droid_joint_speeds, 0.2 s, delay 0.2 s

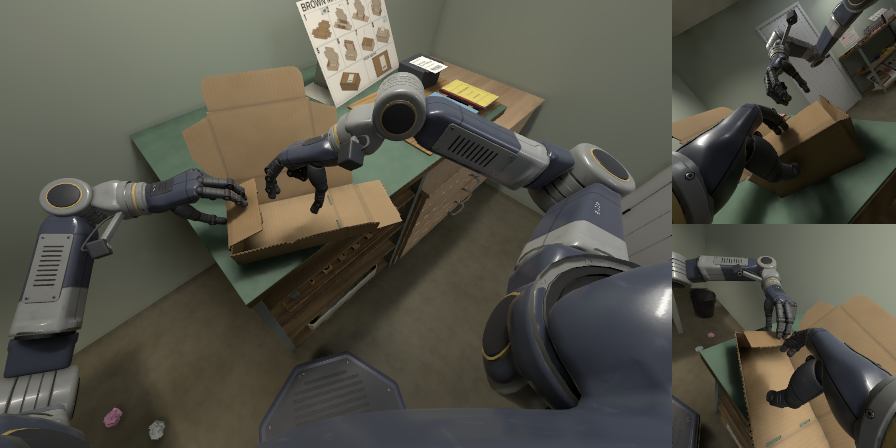R joints 46 83 -73 110 95 -60 10, 421 -20 946, -10 28 -96, 57 80 18, 67, tips 15 6 124, 24 88 125, 6 88 125, -10 40 66, -21 39 59. L joints 53 50 -58 83 118 -82 -68, 469 113 895, 2 -66 -75, -3 75 -66, 57, tips 15 -11 124, 24 -83 125, 6 -83 126, -10 -40 66, -21 -39 60. Torso joints 447. Base. Head -14 54. Camera 104 -18 1298, 56 -14 -81, -25 -97 0

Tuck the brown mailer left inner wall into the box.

[0.23, -0.34, -0.21, 0.59, -0.80, 0.64, 0.84, 0.30, 0.000, 0.000, 0.000, 0.000, 0.000, 0.000, 0.000, 0.000, 0.000, 0.000, 0.000, 0.000, 0.000, 0.000, 0.000, 0.00, 0.00, 0.00, 0.01, 0.00, 0.00, 0.00, 0.41, 0.000, 0.000, 0.000, 0.000, 0.000, 0.000, 0.000, 0.000, 0.000, 0.000, 0.000, 0.000, 0.000, 0.000, 0.000, 0.000, 0.000, 0.000, 0.00, 0.00, 0.00]
